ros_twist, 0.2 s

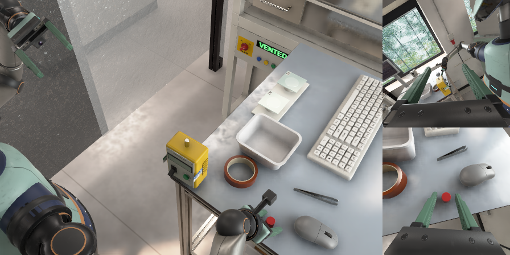R 439 -475 1018, 62 -18 -77, -28 -96 -1, 46. L 302 84 1353, -16 -98 -7, -91 17 -39, 80. Camera 23 -551 1888, 48 39 -79, 63 -77 0

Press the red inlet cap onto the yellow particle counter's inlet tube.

right_twist: {linear: {x: 0.002, y: 0.001, z: 0.002}, angular: {x: -0.03, y: -0.03, z: 0.00}}
right_gripper: {position: 0.006}
left_twist: {linear: {x: 0.000, y: 0.000, z: 0.000}, angular: {x: 0.00, y: 0.00, z: 0.00}}
left_gripper: {position: 0.080}
